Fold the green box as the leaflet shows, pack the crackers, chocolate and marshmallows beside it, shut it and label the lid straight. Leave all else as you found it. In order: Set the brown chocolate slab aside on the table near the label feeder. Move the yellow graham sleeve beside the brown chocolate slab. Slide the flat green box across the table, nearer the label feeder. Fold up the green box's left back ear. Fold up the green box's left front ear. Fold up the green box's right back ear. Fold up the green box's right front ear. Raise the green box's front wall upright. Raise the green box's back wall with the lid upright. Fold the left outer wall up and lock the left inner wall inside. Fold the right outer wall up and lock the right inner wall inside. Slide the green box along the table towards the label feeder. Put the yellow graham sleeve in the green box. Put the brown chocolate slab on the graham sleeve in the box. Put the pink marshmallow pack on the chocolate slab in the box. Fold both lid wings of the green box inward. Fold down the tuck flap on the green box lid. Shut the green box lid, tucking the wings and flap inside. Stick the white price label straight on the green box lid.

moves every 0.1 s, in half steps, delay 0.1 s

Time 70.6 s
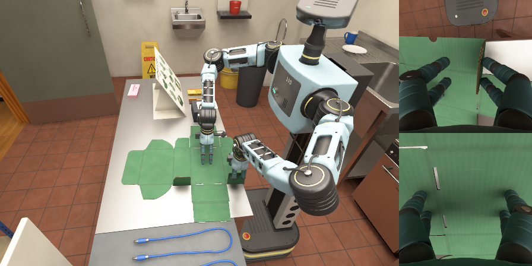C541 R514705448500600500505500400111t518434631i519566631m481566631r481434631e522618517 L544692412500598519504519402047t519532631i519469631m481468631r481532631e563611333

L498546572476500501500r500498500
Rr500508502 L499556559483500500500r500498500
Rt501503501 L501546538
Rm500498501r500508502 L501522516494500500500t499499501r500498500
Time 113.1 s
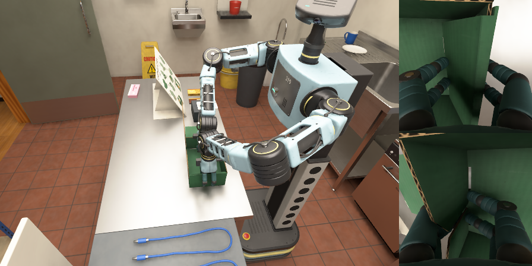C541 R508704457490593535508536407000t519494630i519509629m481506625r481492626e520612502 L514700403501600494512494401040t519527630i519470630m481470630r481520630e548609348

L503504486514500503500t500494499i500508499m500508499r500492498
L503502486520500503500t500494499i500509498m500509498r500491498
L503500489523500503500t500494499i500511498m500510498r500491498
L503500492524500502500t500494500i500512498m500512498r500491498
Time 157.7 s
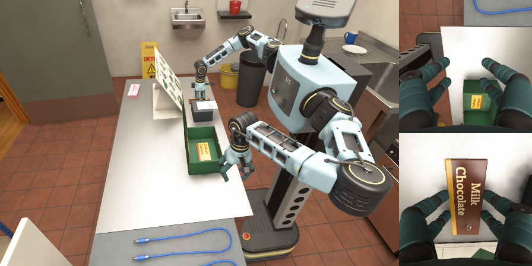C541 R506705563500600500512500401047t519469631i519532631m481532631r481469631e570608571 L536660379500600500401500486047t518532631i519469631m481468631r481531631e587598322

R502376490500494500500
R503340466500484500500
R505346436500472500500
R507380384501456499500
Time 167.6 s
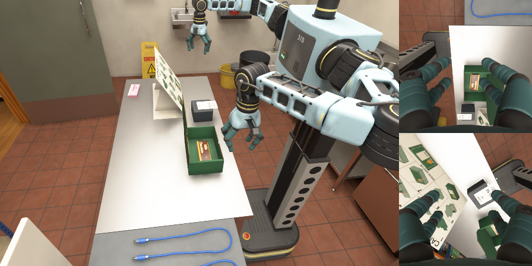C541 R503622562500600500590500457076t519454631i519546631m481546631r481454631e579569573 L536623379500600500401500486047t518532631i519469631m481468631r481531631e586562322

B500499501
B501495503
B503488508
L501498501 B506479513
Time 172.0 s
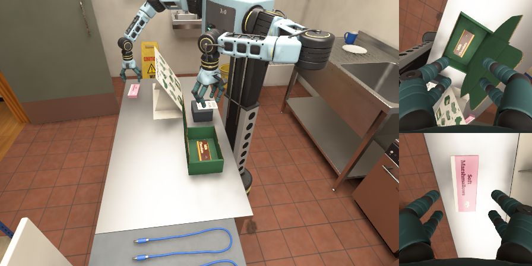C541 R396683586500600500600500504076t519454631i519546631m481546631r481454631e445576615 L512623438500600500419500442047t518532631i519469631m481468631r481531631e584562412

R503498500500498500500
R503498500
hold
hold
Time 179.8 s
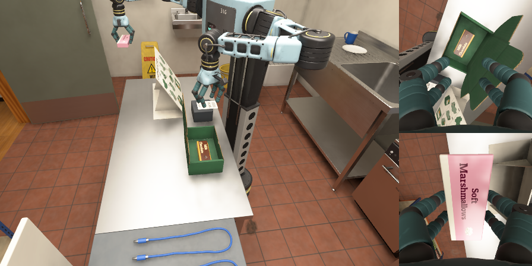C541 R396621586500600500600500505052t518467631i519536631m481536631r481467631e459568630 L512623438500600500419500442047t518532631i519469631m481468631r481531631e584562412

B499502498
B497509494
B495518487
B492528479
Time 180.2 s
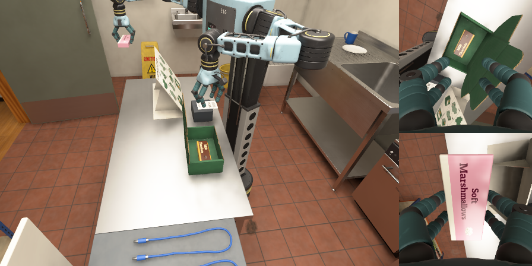C541 R399622587501600500600499503052t518467631i519536631m481536631r481467631e464568629 L513622438501600500418500443047t518532631i519469631m481468631r481531631e585562409

B489538472
R510494493 B486546467
B485553462
B483559458
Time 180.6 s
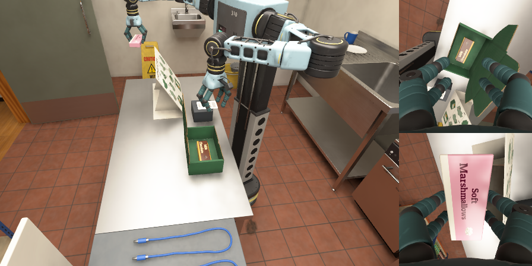C541 R420621588500600500600500494052t518467631i519536631m481536631r481467631e487568625 L520622428500600500413500451047t518532631i519469631m481468631r481531631e588562394

B482563454
B482566451
B482568450
B482568450
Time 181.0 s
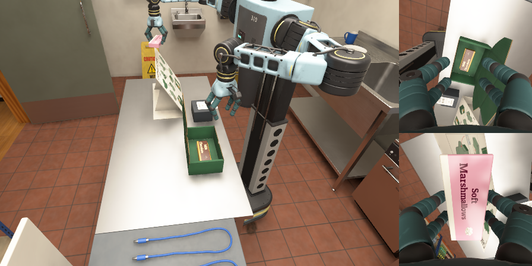C541 R450621587500600500598500480052t518467631i519536631m481536631r481467631e522568614 L526622415500600500407500464047t518532631i519469631m481468631r481531631e589562371

B482567452
B482564454
B483559457
B485553460
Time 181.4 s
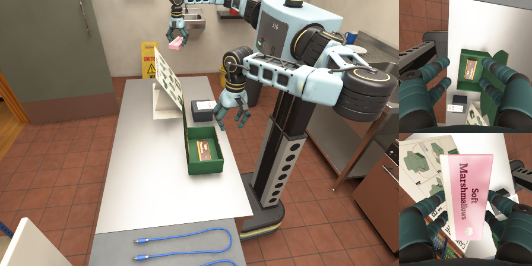C541 R480621581500600500594500467052t518467631i519536631m481536631r481467631e554568598 L531623400500600500403500477047t518532631i519469631m481468631r481531631e587562349

B487547465
B489539472
B491530479
B494520485
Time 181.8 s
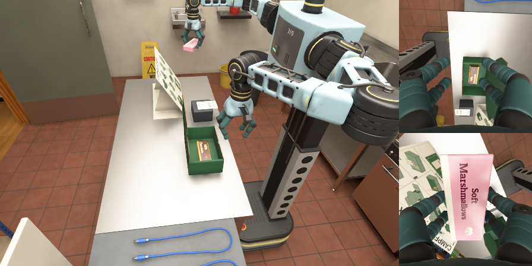C541 R497621575500600500591500459052t518467631i519536631m481536631r481467631e573568586 L533623391500600500401500485047t518532631i519469631m481468631r481531631e584562335

B497510492
hold
hold
hold
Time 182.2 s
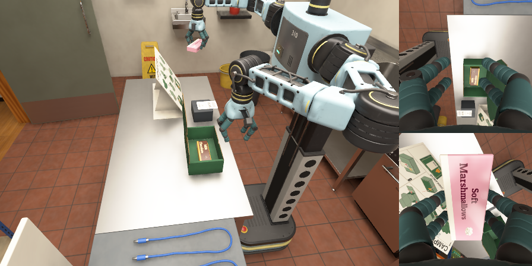C541 R500621575500600500591500458052t518467631i519536631m481536631r481467631e576568584 L533623390500600500401500487047t518532631i519469631m481468631r481531631e583562333

hold
hold
hold
hold
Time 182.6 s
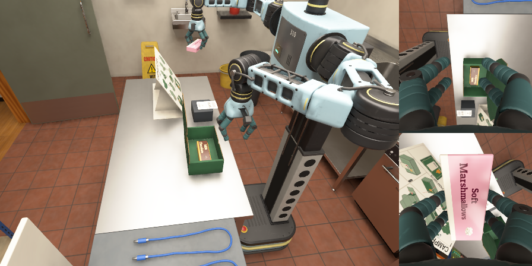C541 R500621575500600500591500458052t518467631i519536631m481536631r481467631e576568585 L533622390500600500401500487047t518532631i519469631m481468631r481531631e584562333

hold
hold
hold
hold
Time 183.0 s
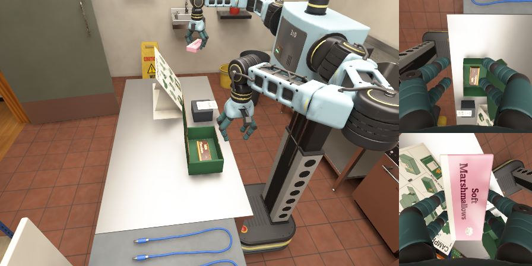C541 R500621575500600500591500458052t518467631i519536631m481536631r481467631e576568584 L533623390500600500401500487047t518532631i519469631m481468631r481531631e584562333

hold
hold
R503502497 L503504497
R501512499e497514500 L501514499e499514501
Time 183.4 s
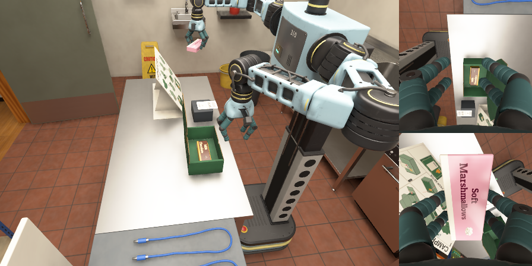C541 R500621575500600500591500458052t518467631i519536631m481536631r481467631e576568584 L533623390500600500401500487047t518532631i519469631m481468631r481531631e584562333

R503528500e497530500 L503530500e499530501
R503546500e497548500 L503546500e499548501
R503560500e499558499 L503560500e499558501
R501568499e497562500 L501570499e497564500
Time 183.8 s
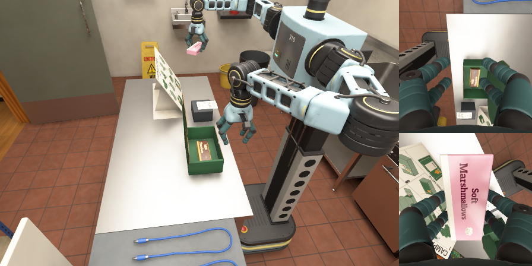C541 R500628575500600500591500458052t518467631i519536631m481536631r481467631e576574584 L533629390500600500401500487047t518532631i519469631m481468631r481531631e584568333

R503568497e497562500 L503570497e497564500
R503562497e497558500 L503564497e500560500
R503556497e500556500 L503556497e500556500
R503552500e499554499 L503552500e499554501
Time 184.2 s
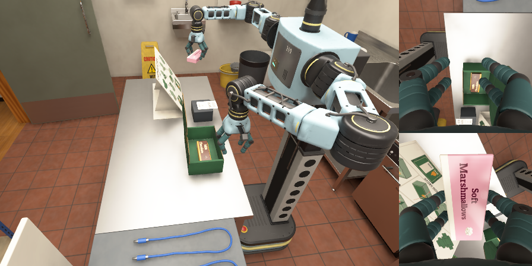C541 R500639575500600500591500458052t518467631i519536631m481536631r481467631e576583584 L533640390500600500401500487047t518532631i519469631m481468631r481531631e584578333

R503552500e497556500 L503554500e499556501
R503554500e497558500 L503556500e499558501
R501556499e497560500 L501558499e500560500
R501552499e497560500 L501554499e500560500
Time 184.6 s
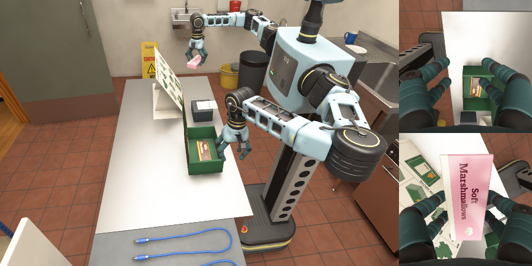C541 R500648575500600500591500458052t518467631i519536631m481536631r481467631e576593584 L533649390500600500401500487047t518532631i519469631m481468631r481531631e583587333

R501542499e497556500 L501542499e500552500
Re499538499 L503526497e500536500
R504512499 L504512499
R504502499
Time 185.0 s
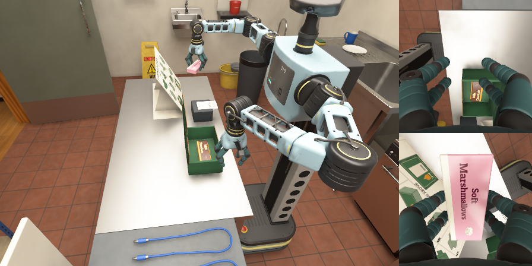C541 R500653575500600500591500458052t518467631i519536631m481536631r481467631e576600584 L533654390500600500401500487047t518532631i519469631m481468631r481531631e584594333

hold
hold
hold
R506510435500492500500
R510520373500484500500
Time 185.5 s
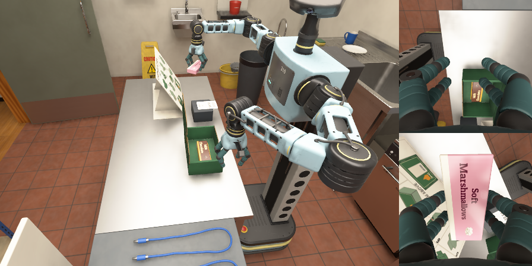C541 R500654575500600500591500458052t518467631i519536631m481536631r481467631e576600584 L533655390500600500401500487047t518532631i519469631m481468631r481531631e584594333

R514530319500478500500
R518536301500476500500
R519542297500474500500
R521546298497474500500e401502471 L501500499
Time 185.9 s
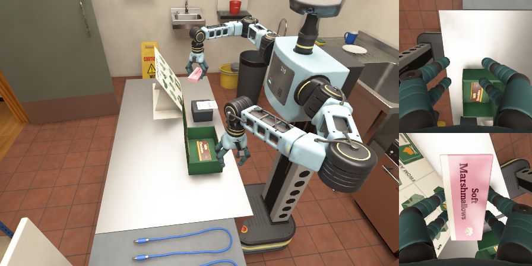C541 R501658548500600501595500468052t518467631i519536631m481536631r481467631e567600583 L533655390500600500401500487047t518532631i519469631m481468631r481531631e584594333

R522552299497472500500e385502456
R524558301497470500500
R525562302497466500500
R525560302497464500500
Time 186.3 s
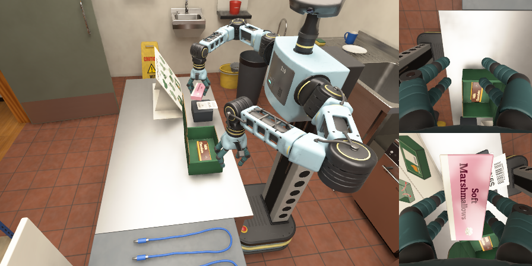C541 R504667516500600501599500483052t518467631i519536631m481536631r481467631e548601574 L533655390500600500401500487047t518532631i519469631m481468631r481531631e584594333

R525546299497466500500e367522375
R525530297497468500500
R524518295499470501500
R522512294499472501500
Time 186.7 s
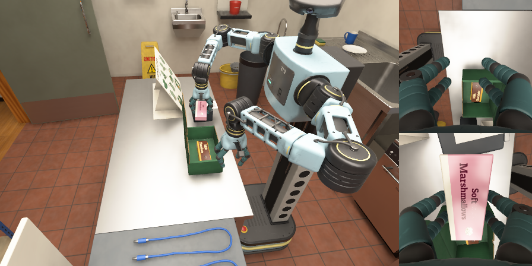C541 R508675485501600501600499502052t518467631i519536631m481536631r481467631e527605552 L533655390500600500401500487047t518532631i519469631m481468631r481531631e584594333

R517516294497480503500e430524314
R512522304e454526318
R509520357e476520364
R507512421
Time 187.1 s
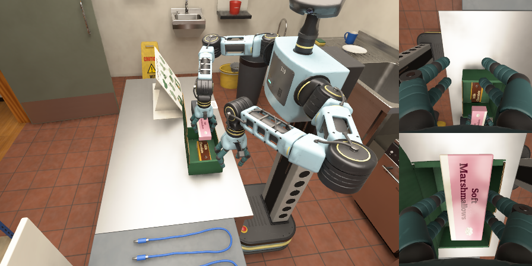C541 R510678452501600501599499513052t518467631i519536631m481536631r481467631e518609524 L533655390500600500401500487047t518532631i519469631m481468631r481531631e584594333

R505504470
hold
hold
hold
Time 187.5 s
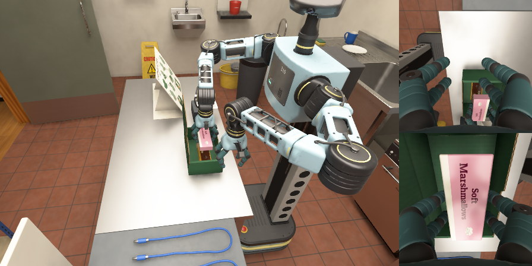C541 R511679446500600500599500513052t518467631i519536631m481536631r481467631e518609520 L533655390500600500401500487047t518532631i519469631m481468631r481531631e584594333

R500552500
R501598501500498500500
R501606504
R501578504
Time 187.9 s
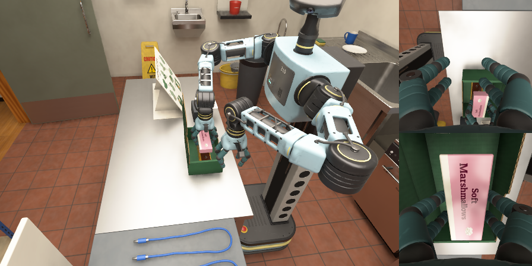C541 R510688445500600500599500513052t518467631i519536631m481536631r481467631e519615519 L533655390500600500401500487047t518532631i519469631m481468631r481531631e584594333

R501542504
hold
hold
hold
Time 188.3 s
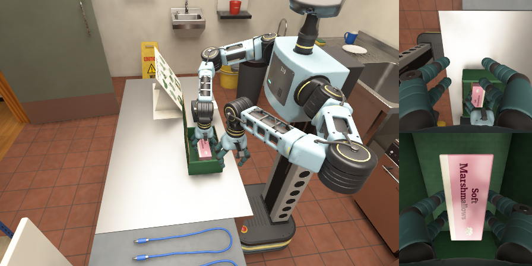C541 R510695446500600500599500514052t518467631i519536631m481536631r481467631e520617518 L533655390500600500401500487047t518532631i519469631m481468631r481531631e584594333

hold
hold
hold
R501498504
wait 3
Rt500506499i500489499m500490499r500509499 Lt500495500i500505500m500505500r500495500
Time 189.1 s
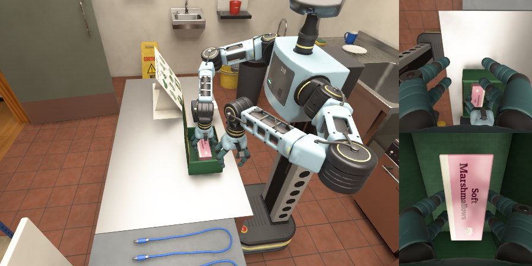C541 R510695446500600500599500514052t518467631i519536631m481536631r481467631e520617518 L533655390500600500401500487047t518532631i519469631m481468631r481531631e584594333

Rt500502500i500496500m500496500r500503500
Rt500499500i500501500m500501500r500499500 Lt500495500i500505500m500505500
Rt500497500i500503500m500503500r500497500 Li500505499m500505499r500496499
Rt500495500i500505500m500505500r500495500 Lt500494499i500510498m500510498r500490498
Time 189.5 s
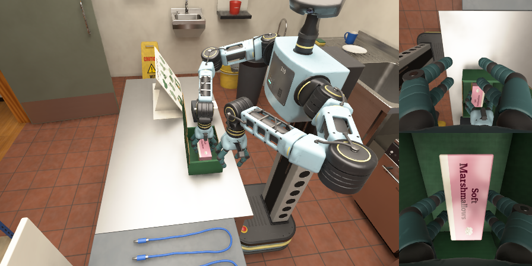C541 R510695446500600500599500514056t518465631i519538631m481538631r481465631e520617519 L533655390500600500401500487036t518526631i519474631m481474631r481526631e584594333

Rt500488500i500511500m500511500r500488500 Lt500499500i500501500m500501500r500499500
Rt500491500i500507500m500507500r500491500 Li500498501r500502501
Li500496501
hold
